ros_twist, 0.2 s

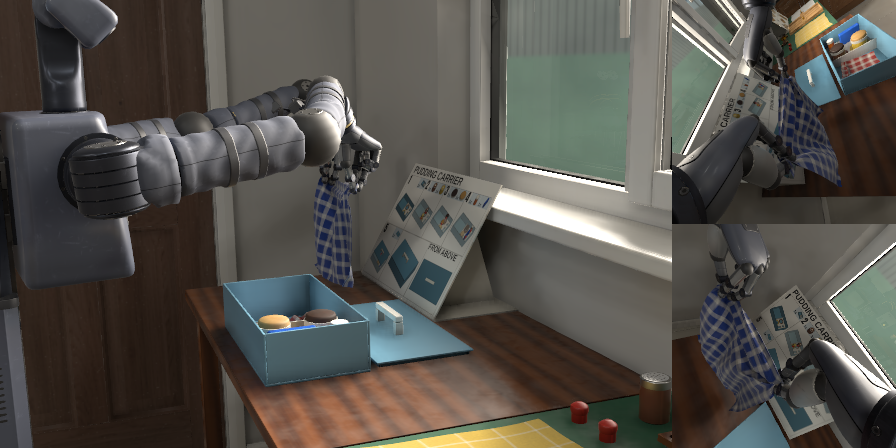R 649 92 257, 0 0 -100, 93 36 0, 0, tips 14 37 125, 23 49 125, 7 48 126, -10 43 56, -22 42 51. L 680 284 246, 0 -1 -100, -18 98 -1, 0, tips 10 -38 122, 23 -44 123, 8 -52 128, -10 -43 56, -22 -42 51. Base. Camera -189 -1437 508, 45 87 -19, 89 -46 -3

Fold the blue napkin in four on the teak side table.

right_twist: {linear: {x: 0.000, y: 0.000, z: 0.000}, angular: {x: 0.00, y: 0.00, z: 0.00}}
right_gripper: {position: 0.000}
right_thumb: {thumb_x: 0.000, thumb_y: 0.000, thumb_z: 0.000}
right_index: {index_x: 0.000, index_y: 0.000, index_z: 0.000}
right_middle: {middle_x: 0.000, middle_y: 0.000, middle_z: 0.000}
right_ring: {ring_x: 0.000, ring_y: 0.000, ring_z: 0.000}
right_little: {little_x: 0.000, little_y: 0.000, little_z: 0.000}
left_twist: {linear: {x: 0.000, y: 0.000, z: 0.000}, angular: {x: 0.00, y: 0.00, z: 0.00}}
left_gripper: {position: 0.000}
left_thumb: {thumb_x: 0.000, thumb_y: 0.000, thumb_z: 0.000}
left_index: {index_x: 0.000, index_y: 0.000, index_z: 0.000}
left_middle: {middle_x: 0.000, middle_y: 0.000, middle_z: 0.000}
left_ring: {ring_x: 0.000, ring_y: 0.000, ring_z: 0.000}
left_little: {little_x: 0.000, little_y: 0.000, little_z: 0.000}
cmd_vel: {linear: {x: 0.000, y: 0.000}, angular: {z: 0.00}}
